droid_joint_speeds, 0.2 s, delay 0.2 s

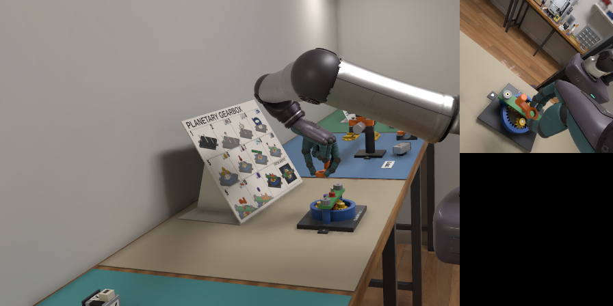R joints -27 67 -76 78 32 100 120, 483 -150 127, 0 -2 -100, -97 -23 0, 20, tips 15 26 125, 24 62 126, 6 61 125, -10 43 56, -22 42 50. Torso joints 683. Camera -91 1127 467, 54 -82 -20, -84 -53 -8

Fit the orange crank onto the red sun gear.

[0.00, 0.02, 0.03, 0.04, 0.02, -0.06, 0.00, 0.94, 0.000, 0.000, 0.000, 0.000, 0.000, 0.000, 0.000, 0.000, 0.000, 0.000, 0.000, 0.000, 0.000, 0.000, 0.000, 0.000]
